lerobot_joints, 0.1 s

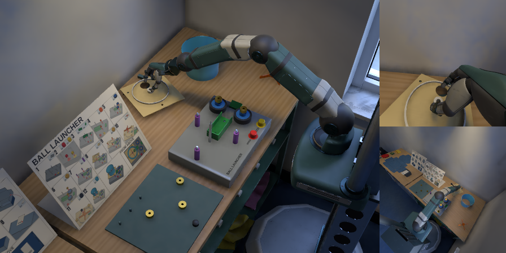R joints 7 53 75 4 35, 817 -62 900, 31 31 -90, 82 -57 9, 29, tips 15 16 124, 15 77 125, 6 43 74. Torso joints 602. Base. Camera 52 1210 2249, 28 -62 -74, -91 -42 0
{"j1.pos": 7.1, "j2.pos": 53.2, "j3.pos": 74.7, "j4.pos": 3.7, "j5.pos": 35.4, "grip.pos": 30, "thumb_x.pos": 15.2, "thumb_y.pos": 16.4, "thumb_z.pos": 124.0, "index_x.pos": 15.3, "index_y.pos": 77.3, "index_z.pos": 125.3, "middle_x.pos": 6.2, "middle_y.pos": 43.5, "middle_z.pos": 73.8, "t1.pos": 602.3, "forward.pos": 0.0, "left.pos": 0.0, "turn_left.pos": 0.0}

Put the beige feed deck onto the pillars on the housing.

{"j1.pos": 6.6, "j2.pos": 53.2, "j3.pos": 73.8, "j4.pos": 4.1, "j5.pos": 23.5, "grip.pos": 30, "thumb_x.pos": 15.8, "thumb_y.pos": 15.8, "thumb_z.pos": 124.0, "index_x.pos": 15.3, "index_y.pos": 77.4, "index_z.pos": 125.3, "middle_x.pos": 6.3, "middle_y.pos": 43.6, "middle_z.pos": 73.3, "t1.pos": 602.3, "forward.pos": 0.1, "left.pos": 0.0, "turn_left.pos": 0.0}
